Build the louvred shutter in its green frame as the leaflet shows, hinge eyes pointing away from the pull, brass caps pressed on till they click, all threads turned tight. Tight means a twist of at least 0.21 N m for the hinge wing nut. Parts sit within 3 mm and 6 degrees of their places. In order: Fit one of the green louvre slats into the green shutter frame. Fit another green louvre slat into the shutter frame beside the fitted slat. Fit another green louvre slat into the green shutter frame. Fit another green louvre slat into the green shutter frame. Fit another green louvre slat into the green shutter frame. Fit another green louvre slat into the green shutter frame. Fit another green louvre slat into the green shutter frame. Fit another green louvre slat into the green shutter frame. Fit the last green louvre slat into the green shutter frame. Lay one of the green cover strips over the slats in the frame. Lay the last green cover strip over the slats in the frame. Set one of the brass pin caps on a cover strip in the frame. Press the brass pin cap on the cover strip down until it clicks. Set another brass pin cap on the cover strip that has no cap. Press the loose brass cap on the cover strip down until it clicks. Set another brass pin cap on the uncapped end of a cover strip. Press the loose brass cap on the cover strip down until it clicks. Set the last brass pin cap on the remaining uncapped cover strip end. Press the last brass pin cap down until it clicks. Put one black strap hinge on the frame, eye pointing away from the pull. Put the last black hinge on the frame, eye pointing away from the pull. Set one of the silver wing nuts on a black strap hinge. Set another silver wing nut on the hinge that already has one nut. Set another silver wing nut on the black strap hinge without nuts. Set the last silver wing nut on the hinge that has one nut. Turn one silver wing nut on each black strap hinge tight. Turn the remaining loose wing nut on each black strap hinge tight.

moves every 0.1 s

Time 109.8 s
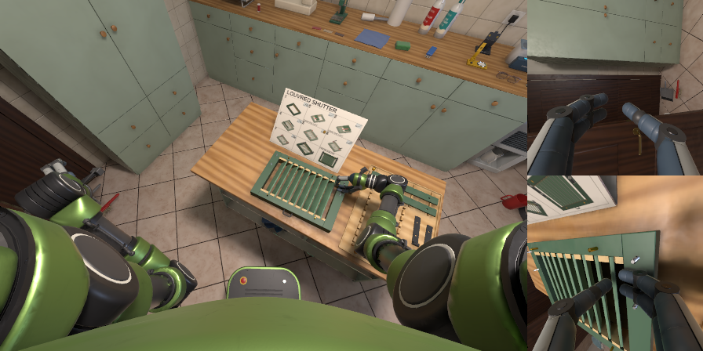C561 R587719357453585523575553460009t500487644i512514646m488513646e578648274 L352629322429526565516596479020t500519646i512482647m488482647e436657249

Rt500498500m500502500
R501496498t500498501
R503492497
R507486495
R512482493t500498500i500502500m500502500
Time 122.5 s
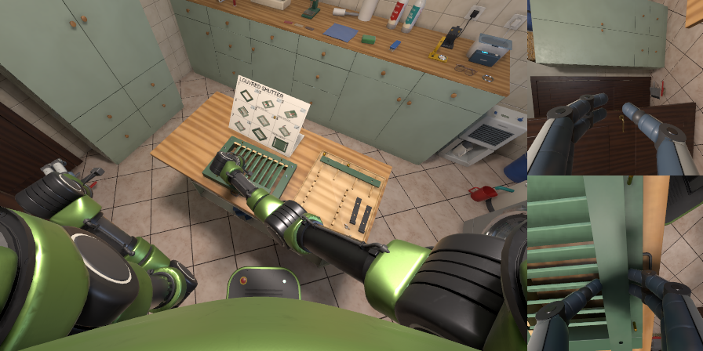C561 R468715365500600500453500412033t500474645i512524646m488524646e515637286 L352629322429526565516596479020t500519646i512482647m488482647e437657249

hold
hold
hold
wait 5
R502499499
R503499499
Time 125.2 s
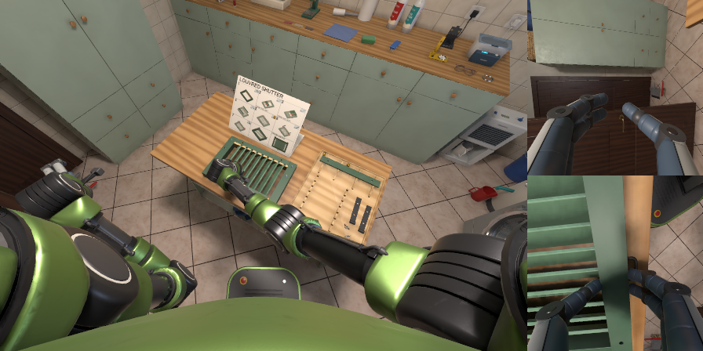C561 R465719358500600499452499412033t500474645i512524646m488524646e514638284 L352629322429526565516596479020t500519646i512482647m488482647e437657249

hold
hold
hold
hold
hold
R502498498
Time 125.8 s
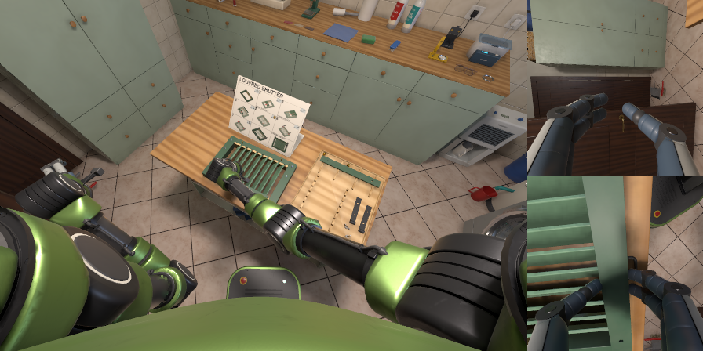C561 R465718358500600499452499412033t500474645i512524646m488524646e514638283 L352629322429526565516596479020t500519646i512482647m488482647e437657249

hold
R503498498
hold
hold
hold
hold
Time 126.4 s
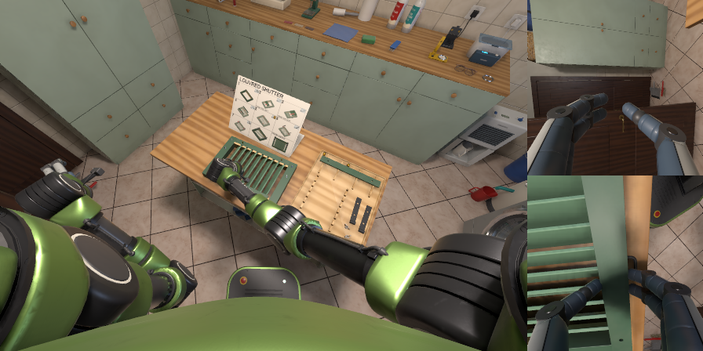C561 R465717358500600499452499412033t500474645i512524646m488524646e515639283 L352629322429526565516596479020t500519646i512482647m488482647e437657249

hold
hold
R504497506
R507495512
R510493517500500501500
R510493518
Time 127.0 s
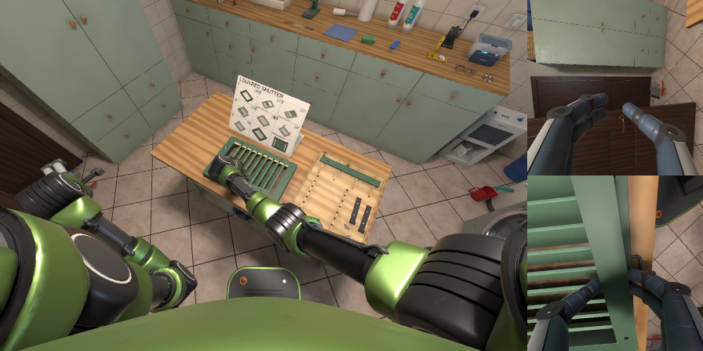C561 R466717361500600499452499412033t500474645i512524646m488525647e515638285 L352629322429526565516596479020t500519646i512482647m488482647e437657250

R508495513t500511497i500491498m500486496
hold
hold
hold
hold
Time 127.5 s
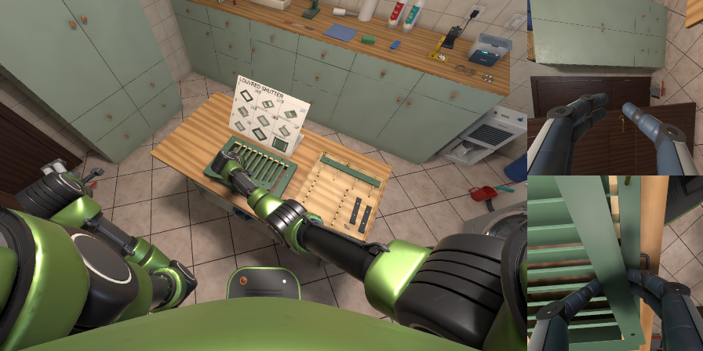C561 R468716365499600498453498412033t500474645i512523646m488527647e516637287 L352629322429526565516596479020t500519646i512482647m488482647e437657249

hold
hold
hold
hold
hold
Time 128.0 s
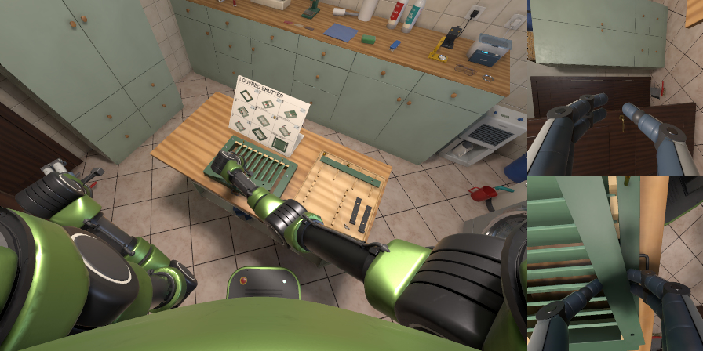C561 R468716365499600498453498412033t500474645i512523646m488527647e515637287 L352629322429526565516596479020t500519646i512482647m488482647e437657249

R500499496
R498500492
R496501489501502500500
R496501488
R496501487
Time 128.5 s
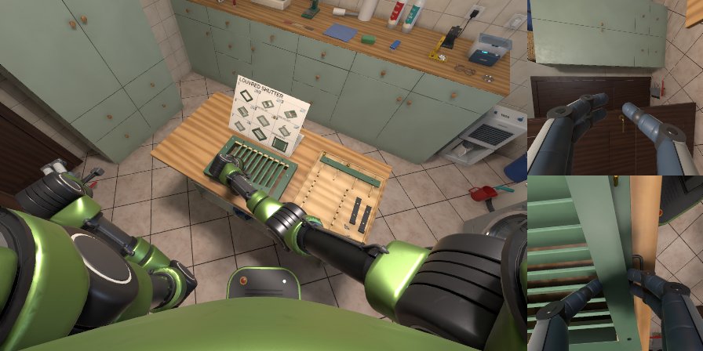C561 R467716362499600499451499413033t500474645i512523646m488526647e515638285 L352629322429526565516596479020t500519646i512482647m488482647e437657249

R496501488500501500500
R497500491
hold
hold
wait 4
R501497499501501500500
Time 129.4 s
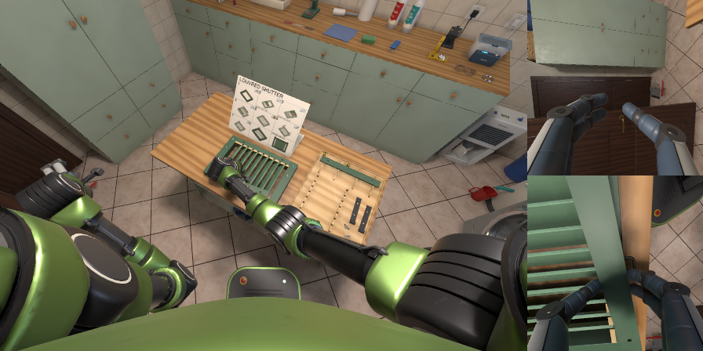C561 R466716359499600499451499413033t500474645i512523646m488526647e515639283 L352629322429526565516596479020t500519646i512482647m488482647e437657249

R501495499501503500500
R501496499501504500500
R502498499500505500500
R502499500500505501500
R502499500500506501500
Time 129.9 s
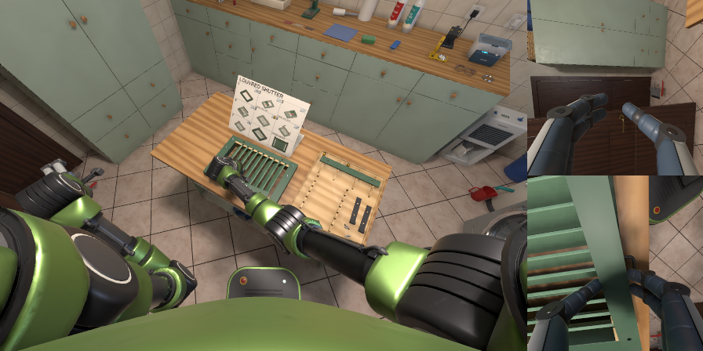C561 R466716359499600500446500416033t500474645i512523646m488526647e515638283 L352629322429526565516596479020t500519646i512482647m488482647e437657249

R501499499501506501500
R501499499501505500500
hold
hold
R501499499500501500500
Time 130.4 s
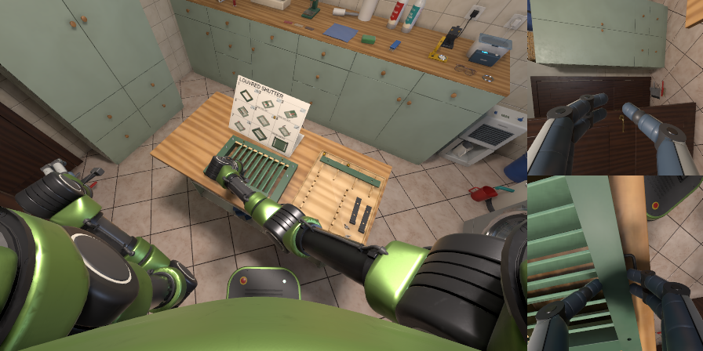C561 R466716359499600501441500420033t500474645i512523646m488526647e514638284 L352629322429526565516596479020t500519646i512482647m488482647e437657249

hold
hold
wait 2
R501500499500500501500
R502501498501499503500
R502503498
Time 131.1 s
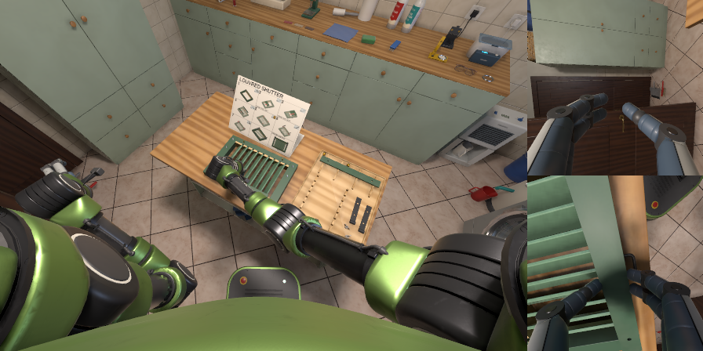C561 R466716359498600501440499420033t500474645i512523646m488526647e515638284 L352629322429526565516596479020t500519646i512482647m488482647e437657249

R502505498
R501505499
R501506499500500501500
R501506499
R501506499
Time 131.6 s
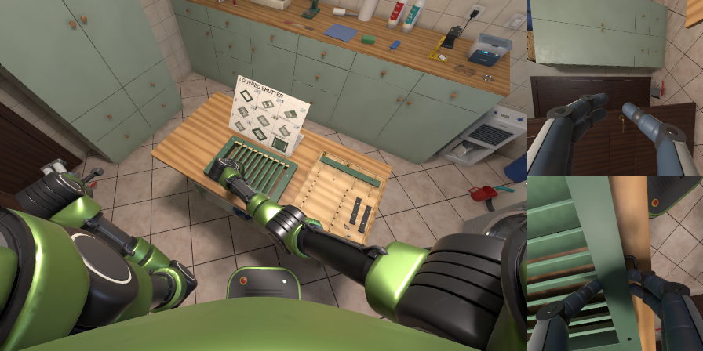C561 R466719359496600501441499419033t500474645i512523646m488526647e515639283 L352629322429526565516596479020t500519646i512482647m488482647e437657249

R501506499
R501506499
R501505499
hold
hold
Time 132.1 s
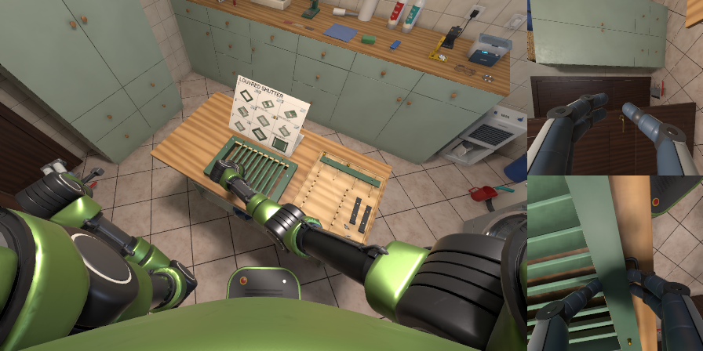C561 R466721359495600501441498419033t500474645i512523646m488526647e515638284 L352629322429526565516596479020t500519646i512482647m488482647e437657249

hold
Rt500508498i500494499m500489497
Rt500503499i500498499m500496499
Rt500499500i500501500m500501500
Rt500498500i500502500m500502500
Rt500497500i500503500m500503500
Rt500496500i500504500m500504500
hold
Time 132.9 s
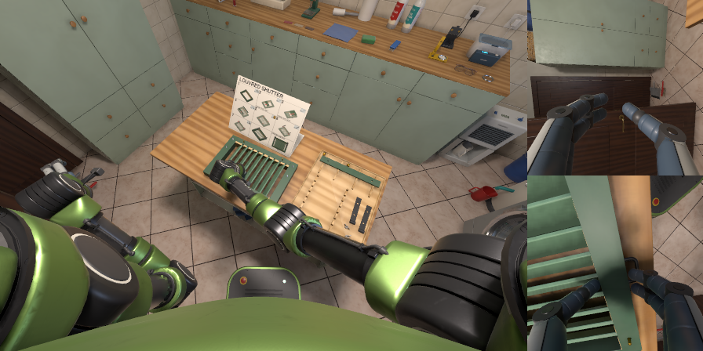C561 R466721359495600501441498419041t500470645i512527646m488530647e515638284 L352629322429526565516596479020t500519646i512482647m488482647e437657249

Rt500497500
R501498499
R501491499t500498500i500501500
R504482499t500499501m500499500
R515477501t500503500i500498500m500496499
R531477504t500501501i500501501m500499500
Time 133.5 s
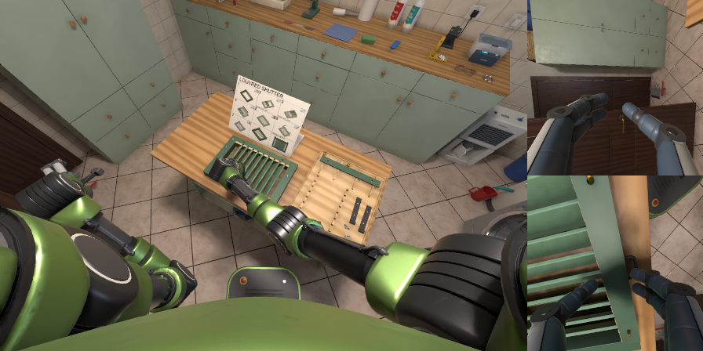C561 R467718359495600502441499419045t500467645i512529646m488531647e517640282 L352629322429526565516596479020t500519646i512482647m488482647e437657249

R553485507500499499500t500504499i500498500m500496499
R569492510t500500501i500502500m500501500
R579497511500498499500i500501500
R581499512t500499500
R581499512500498499500
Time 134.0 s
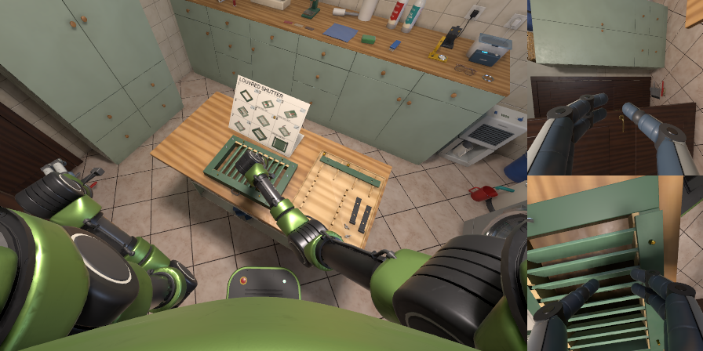C561 R495713364496600501442499418043t500469646i512529647m488530646e533649276 L352629322429526565516596479020t500519646i512482647m488482647e437657249

R581500512
R581499512500498499500
R581499511
R582499512500498499500
R582500511
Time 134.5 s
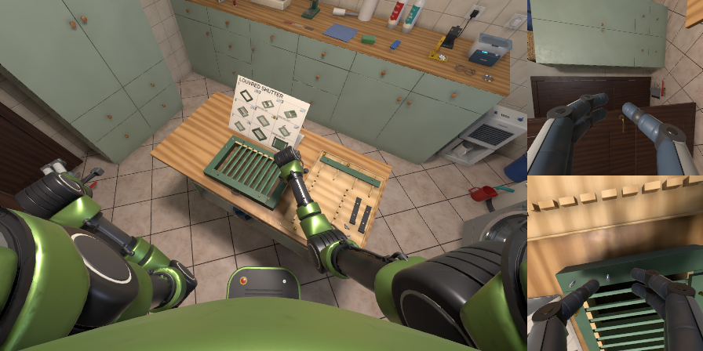C561 R530713370497600501444499417043t500469645i512530647m488530646e546652272 L352629322429526565516596479020t500519646i512482647m488482647e437657249

R582500512500499498500
R581500511500499498500
R581499512500498499500
R581499512500498499500
R581499512
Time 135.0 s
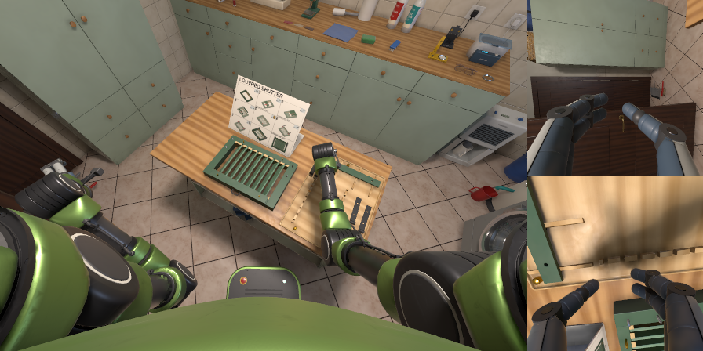C561 R566713376498600500447499416043t500469645i512530647m488530646e555652275 L352629322429526565516596479020t500519646i512482647m488482647e436657249

R581499512501499499500
R581499512501498499500
R580499512
R574499511500498498500
R565500509
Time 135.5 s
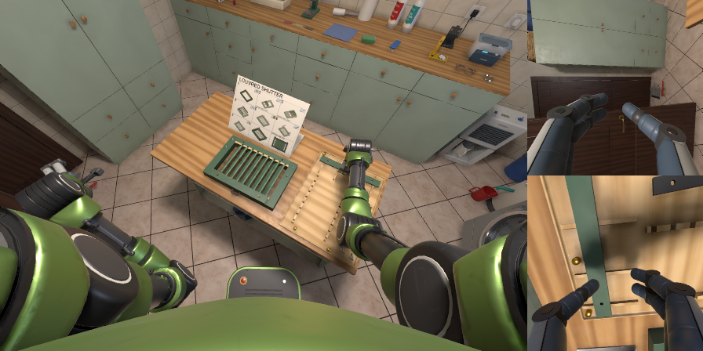C561 R600713382499600500449499414043t500469645i512530647m488530646e567646284 L352629322429526565516596479020t500519646i512482647m488482647e436657249

R545506505
R525511502
R509510500
hold
R500501499
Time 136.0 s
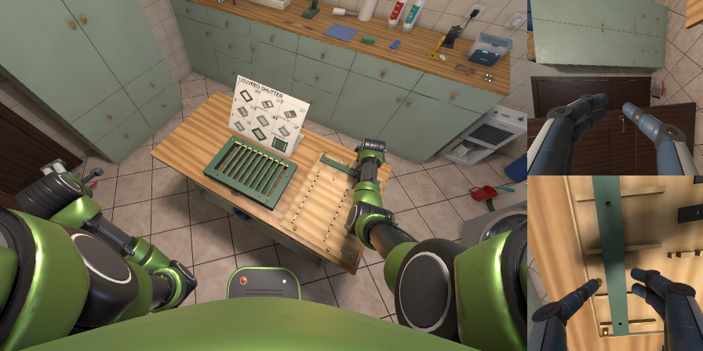C561 R612716383500600500449500414043t500469645i512530647m488530646e572642290 L352629322429526565516596479020t500519646i512482647m488482647e436657249

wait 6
R499499499
hold
R499499499
hold
hold
R499505499
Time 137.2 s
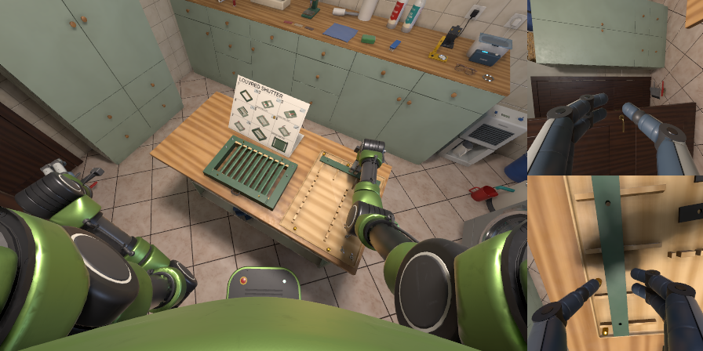C561 R612717384500600500449500414043t500469645i512530647m488530646e572643289 L352629322429526565516596479020t500519646i512482647m488482647e436657249

R499512499
R499520499
R499525500
R499524500
R499519500
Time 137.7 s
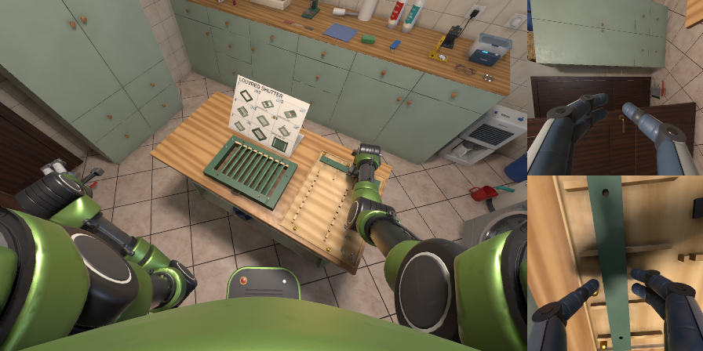C561 R612725384500600500449500414043t500469645i512530647m488530646e573640292 L352629322429526565516596479020t500519646i512482647m488482647e436657249

R500511499
R500504499
hold
Rt500504500i500496500m500496500
Ri500495500m500495500
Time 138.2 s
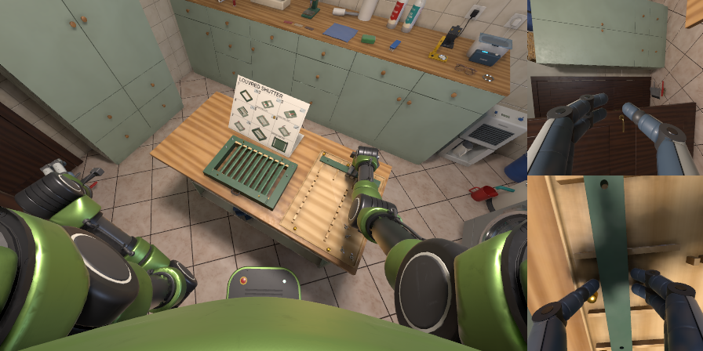C561 R611728384500600500449500414042t500470645i512529647m488529646e574639294 L352629322429526565516596479020t500519646i512482647m488482647e436657249

Rt500504500i500495500
Rt500504500i500495500m500495500
Rt500499500i500499500m500495500
Rt500502500i500498500m500499500
Rt500507498i500495498m500496498
Rt500513497i500491498m500493498
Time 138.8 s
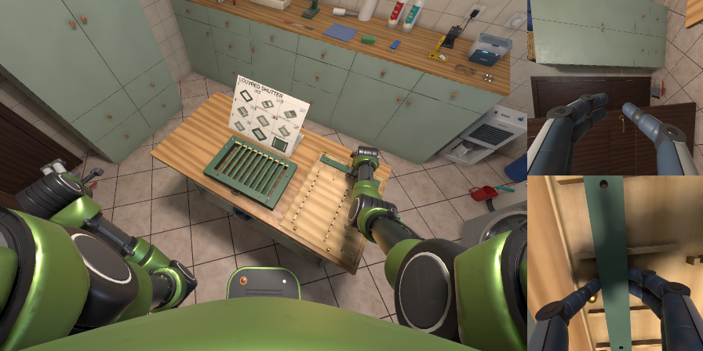C561 R611728384500600500449500414035t500473645i512525647m488525647e574639294 L352629322429526565516596479020t500519646i512482647m488482647e436657249

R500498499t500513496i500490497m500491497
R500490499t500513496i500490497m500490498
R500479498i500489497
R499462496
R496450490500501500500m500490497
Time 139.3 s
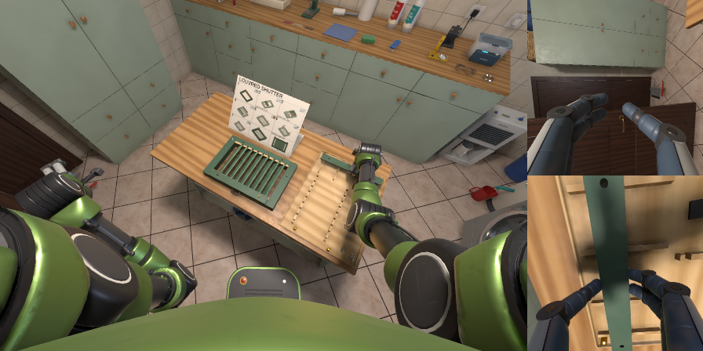C561 R611722383500600500449500414033t500475645i512525647m488525647e572642291 L352629322429526565516596479020t500519646i512482647m488482647e436657249

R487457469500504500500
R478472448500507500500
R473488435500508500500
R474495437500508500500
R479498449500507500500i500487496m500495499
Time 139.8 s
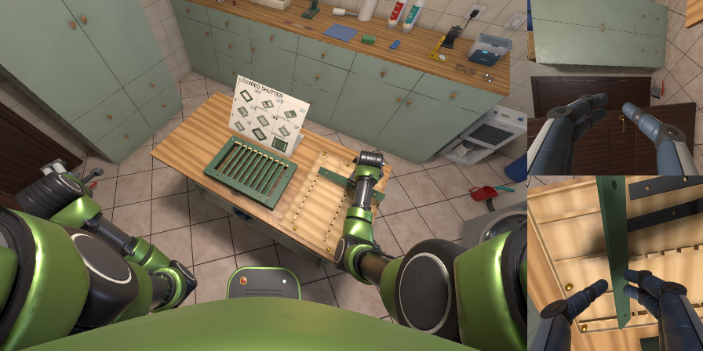C561 R603710364500600501442501419019t500482643i512519645m488518644e563653268 L352629322429526565516596479020t500519646i512482647m488482647e436657249

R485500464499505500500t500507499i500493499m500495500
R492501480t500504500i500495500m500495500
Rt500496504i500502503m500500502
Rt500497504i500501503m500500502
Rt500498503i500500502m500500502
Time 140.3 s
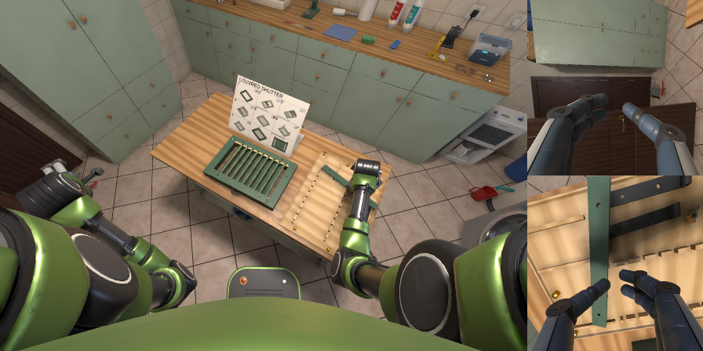C561 R600710355500600500438500421012t500485645i512514646m488515646e560656259 L352629323429526565516596479020t500519646i512482647m488482647e436657249

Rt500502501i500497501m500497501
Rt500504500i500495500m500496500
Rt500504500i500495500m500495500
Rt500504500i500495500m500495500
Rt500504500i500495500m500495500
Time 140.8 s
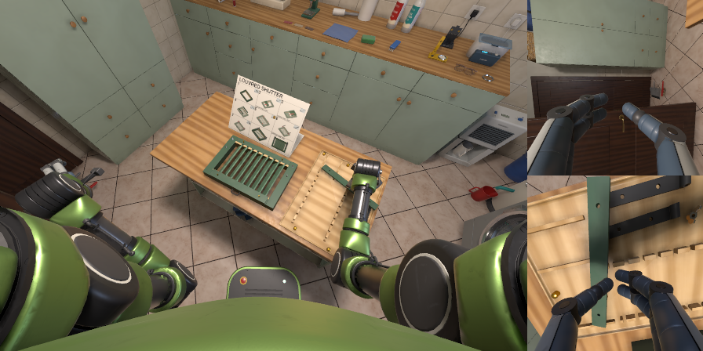C561 R600710355500600500438500421002t500489645i512508647m488509647e560656260 L352629322429526565516596479020t500519646i512482647m488482647e436657250

Rt500497500i500504500m500503500
R501500506498502502500t500488500i500514500m500513500
R503502514496505504500t500479500i500522500m500522500
R506505527493509507500t500482500i500520500m500519500
R509508536490511510500
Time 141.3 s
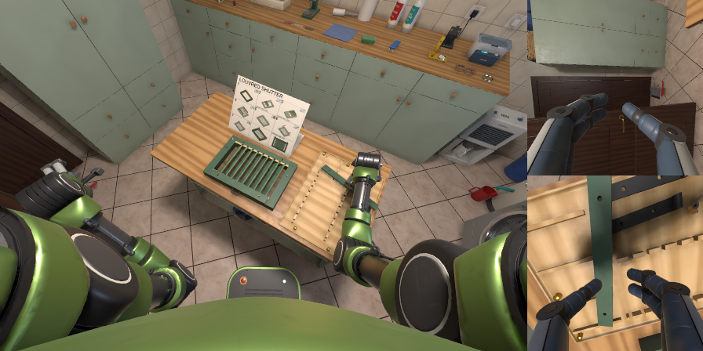C561 R601712361495600494433492426038t500471645i512527647m488527647e562654267 L352629323429526565516596479020t500519646i512482647m488482647e436657250

R508511532491510509500i500506500
R505514520
R502512506498503502500
R500506500
hold
